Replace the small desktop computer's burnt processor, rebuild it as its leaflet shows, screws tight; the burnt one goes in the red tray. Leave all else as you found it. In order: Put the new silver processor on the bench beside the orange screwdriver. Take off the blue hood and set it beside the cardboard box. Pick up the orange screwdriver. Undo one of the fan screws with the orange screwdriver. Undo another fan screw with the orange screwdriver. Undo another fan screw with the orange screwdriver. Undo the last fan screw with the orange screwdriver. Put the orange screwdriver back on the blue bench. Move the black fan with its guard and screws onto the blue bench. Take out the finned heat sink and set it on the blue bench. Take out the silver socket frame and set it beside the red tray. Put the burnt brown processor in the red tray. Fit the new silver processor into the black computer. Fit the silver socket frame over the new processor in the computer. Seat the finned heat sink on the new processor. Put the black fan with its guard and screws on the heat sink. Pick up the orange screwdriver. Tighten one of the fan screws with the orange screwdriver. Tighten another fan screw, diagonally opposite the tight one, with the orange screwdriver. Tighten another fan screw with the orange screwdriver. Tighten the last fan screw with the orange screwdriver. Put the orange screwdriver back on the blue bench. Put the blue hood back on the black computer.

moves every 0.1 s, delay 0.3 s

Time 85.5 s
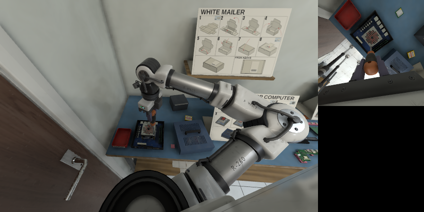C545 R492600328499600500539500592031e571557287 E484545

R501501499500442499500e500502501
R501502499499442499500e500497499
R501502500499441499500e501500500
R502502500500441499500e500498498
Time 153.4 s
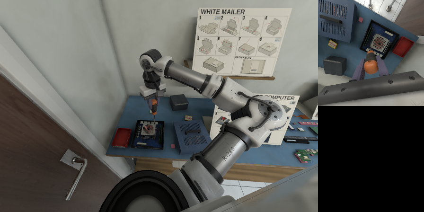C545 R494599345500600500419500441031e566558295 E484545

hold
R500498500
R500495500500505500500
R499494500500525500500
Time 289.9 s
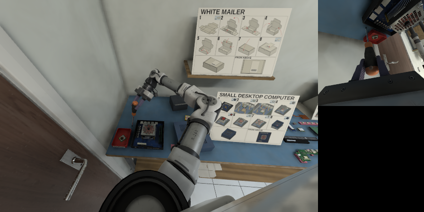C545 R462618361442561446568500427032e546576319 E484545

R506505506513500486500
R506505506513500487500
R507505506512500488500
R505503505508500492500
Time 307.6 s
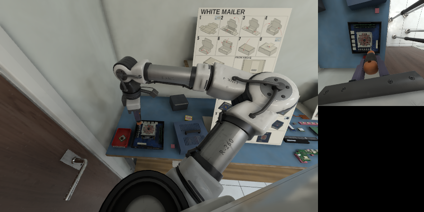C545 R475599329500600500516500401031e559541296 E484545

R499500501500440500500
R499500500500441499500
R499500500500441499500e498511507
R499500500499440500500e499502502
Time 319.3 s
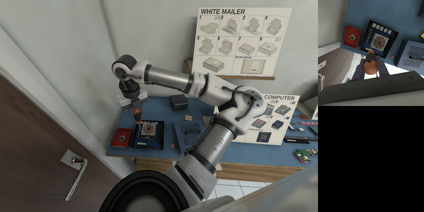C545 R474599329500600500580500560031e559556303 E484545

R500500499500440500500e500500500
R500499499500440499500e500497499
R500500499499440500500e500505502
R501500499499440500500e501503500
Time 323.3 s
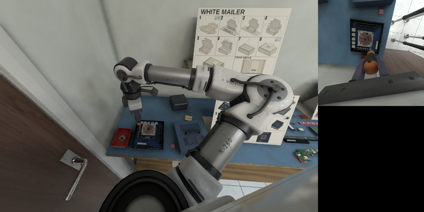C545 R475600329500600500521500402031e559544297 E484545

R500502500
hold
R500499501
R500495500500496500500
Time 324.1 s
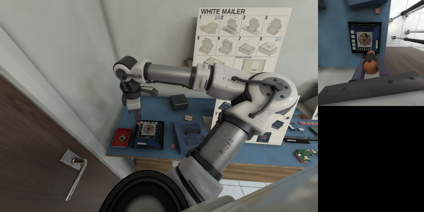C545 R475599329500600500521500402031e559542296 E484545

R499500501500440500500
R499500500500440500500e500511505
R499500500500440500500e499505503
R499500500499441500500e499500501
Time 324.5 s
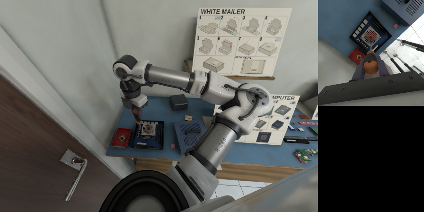C545 R475599329500600499586500448031e559552301 E484545

R499500500499441500500e499498500
R499500499500440500500e499499500
R499499498500440500500e500498499
R499500499500440500500e499501501
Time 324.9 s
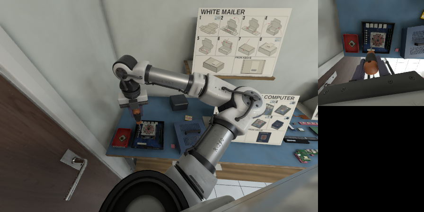C545 R474599329500600500595500531031e559556304 E484545

R500500499499440500500e500498499
R500500499499440500500e500500500
R500499499500440500500e500499499
R500500499500440500500e500503501
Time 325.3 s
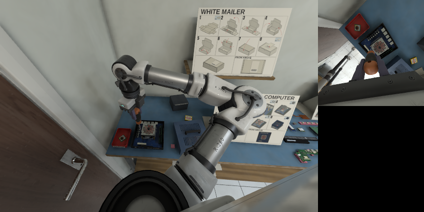C545 R474599329500600500538500593031e559556303 E484545

R501500499499440499500e500502501
R501500499499440499500e500499500
R501500499499440500500e500501500
R501500499500440500500e501498498
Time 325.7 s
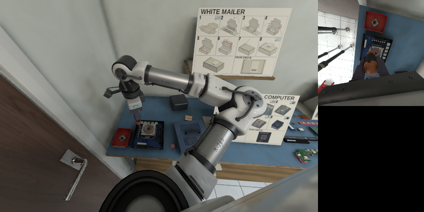C545 R474599328500600500454500589031e559556303 E484545

R501500500500440500500e501501499
R501500500500444500500e500497498
R500503500499464500500
R500506500e501499499
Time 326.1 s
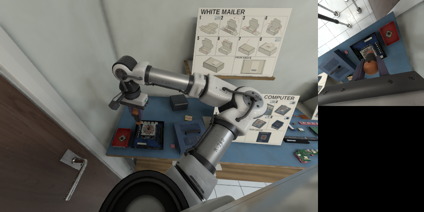C545 R475599328500600500403500523031e559556303 E484545

R500506500500497500500
hold
hold
hold
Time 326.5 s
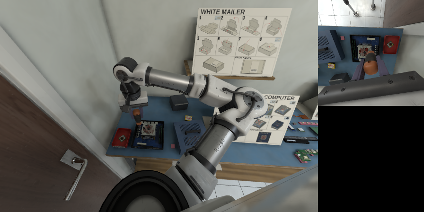C545 R475600328500600500402500480031e560556303 E484545

R500502500500525499500
R499502500500549500500
R499502500500560500500
R499502500500560500500e498485494
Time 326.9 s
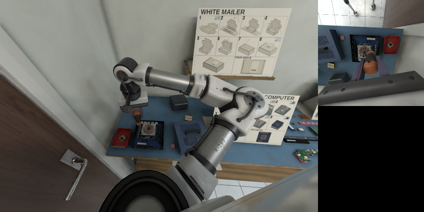C545 R475600328500600500402500482031e560556303 E484545

R499502501500561500500e498491497
R499502501500561500500e499498500
R500502501500561500500e499500501
R500502501500561500500e500500500
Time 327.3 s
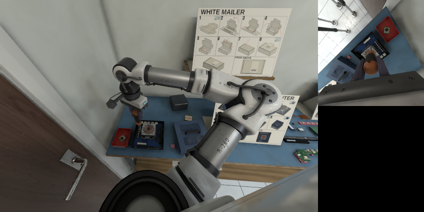C545 R474600328500600500421500561031e559548299 E484545

R500502501500562500500e500502501
R500502501500559500500e500500500
R500502501500546500500e501504502
R500500500500500500500e500500500
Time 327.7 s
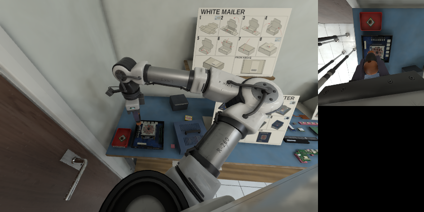C545 R474600329500600500494500600031e559547299 E484545

hold
hold
hold
hold
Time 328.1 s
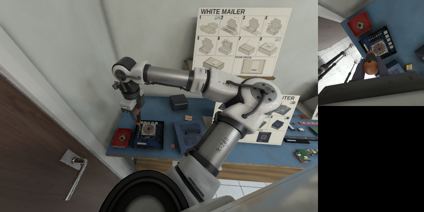C545 R474600329500600500526500597031e559547299 E484545

R500499500
R500493500
R501487501500496500500
R504488504499477500500
R509493507499456500500
R515498513499444500500
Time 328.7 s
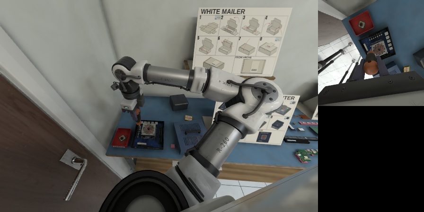C545 R474599329500600500525500597031e559546299 E484545

R521500518500441500500
R525500521500441500500
R527500522500442500500e508524498
R525500521500444499500e508508493
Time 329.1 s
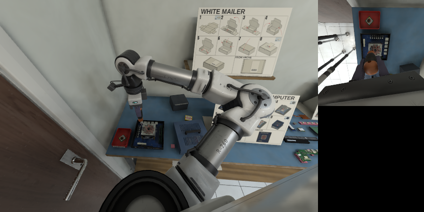C545 R478596332500600500473500596031e560554301 E484545

R522500518500445499500e507499491
R516500513500444499500e506478485
R511501509500443500500e505469482
R506501505500442500500e502473486
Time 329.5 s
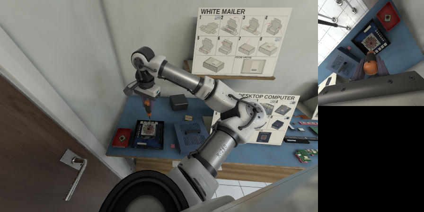C545 R488596340499600500410500544031e564564300 E484545

R503503501499443500500e502496496
R501503501500460500500
R500502501500483500500
hold
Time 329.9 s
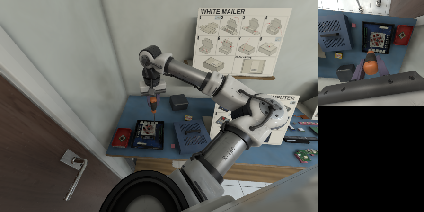C545 R493596345500600500406500465031e566555295 E484545

hold
R500500499500500500500
hold
hold
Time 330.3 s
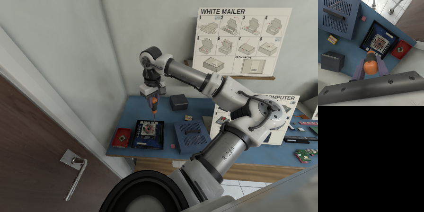C545 R494597345500600500424500435031e566557295 E484545

R500500500
R501501501
R501502501
R501503500
R500504500
R500504500
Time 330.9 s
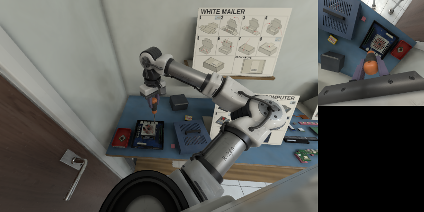C545 R494598345500600500424500435031e566558295 E484545

hold
hold
hold
R500501500500523500500
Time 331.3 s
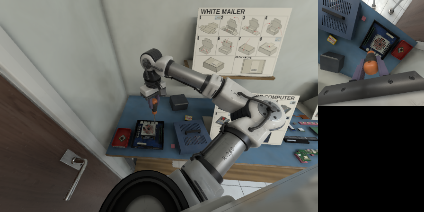C545 R494599345500600500424500435031e567558295 E484545

R499502500500547500500
R499502499501559499500e498476491
R499502499501559499500
R499502500500559500500
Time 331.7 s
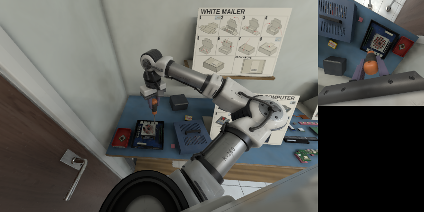C545 R494599345499600500412499452031e567558295 E484545

R499502501500560500500e497491498
R499502501500560500500e498495499
R500501501500559500500e500503502
R500502501500559500500
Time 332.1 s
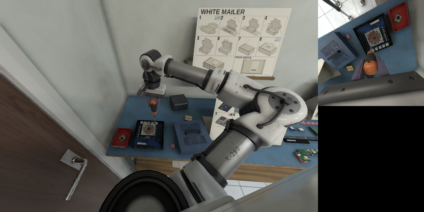C545 R493600345500600500406500535031e565548291 E484545

R500502501500560500500e500501501
R500502501500560500500e499499500
R500501501500559500500e500504502
R500501501500559500500e500503502
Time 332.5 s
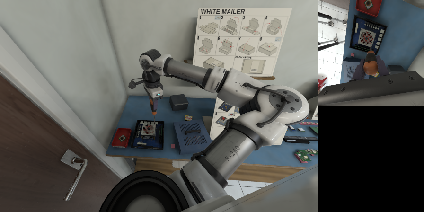C545 R493600345500600500466500594031e565547291 E484545

R500502500500559500500e500503502
R501501500500560500500e500501501
R501501500500560500500e500501500
R501501500500559500500e500500500
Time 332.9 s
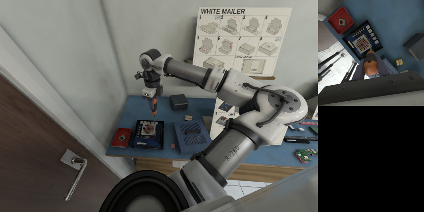C545 R493599346500600500549500587031e565547292 E484545

R501502500500559500500e500500500
R501501500500560500500e500500500
R501501500500560500500e500500500
R500501500500559500500e500500500
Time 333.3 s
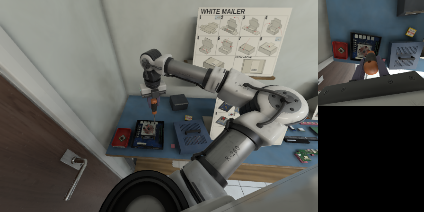C545 R494600346500600500598500520031e565547291 E484545

R500502499500559500500e500500500
R500502499500560500500e501504501
R500502499500560500500e501501499
R500502499500559500500
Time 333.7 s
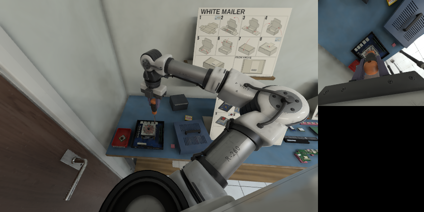C545 R494600346500600500579500439031e565547291 E484545

R500502499500555500500e498488495
R500502499500536500500
hold
hold
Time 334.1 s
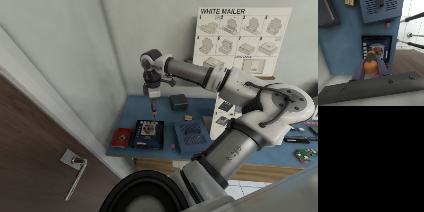C545 R494599345500600500506500400031e565545290 E484545

hold
R500498500
R500495500500496500500
R500494501500476500500e502511505
R500497501500454500500e503522510
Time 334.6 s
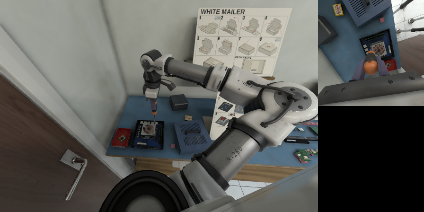C545 R494600345500600500484500401031e565544289 E484545

R499499501499442500500
R499500501499440500500
R499500501500440500500
R500500501500440500500e500509505
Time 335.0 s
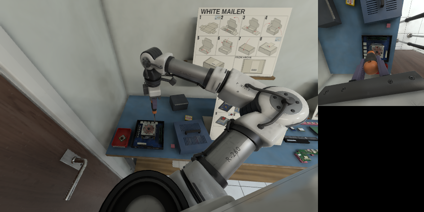C545 R494598345500600500528500404031e565548291 E484545

R500500501500440500500e499504503
R499500500500441500500e499497500
R499500500500441500500e499500501
R499499500500440500500e500499500
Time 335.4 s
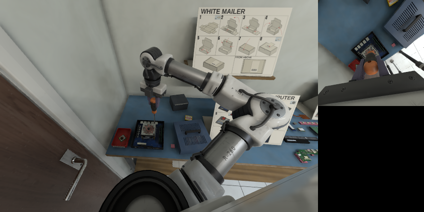C545 R494598346500600500591500459031e566555295 E484545

R499500500500440500500e500502501
R499500499500440500500e499498500
R499500499499440500500e500499500
R500499499499440500500e500502501
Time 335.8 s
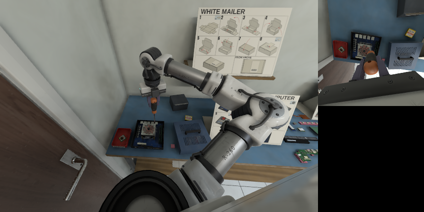C545 R493598346500600500590500543031e566555295 E484545

R500500499499440500500e500501500
R500500499500440500500e500501500
R500500499500440500500e500498499
R500500499500440500500e501500499
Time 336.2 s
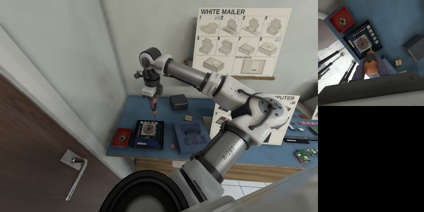C545 R493598346500600500526500597031e566556295 E484545

R500500499499440500500e500496498
R501500499499440500500
R501499499499440500500e501500499
R501500500500444500500e501502500
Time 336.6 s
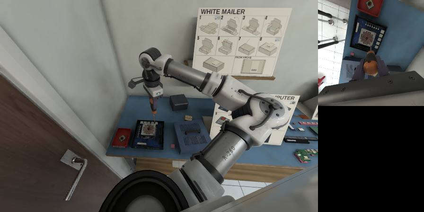C545 R493598345500600500443500582031e566556295 E484545

R501503500500464500500
R500507500500490500500
R499506500500522500500
R499502500500546500500
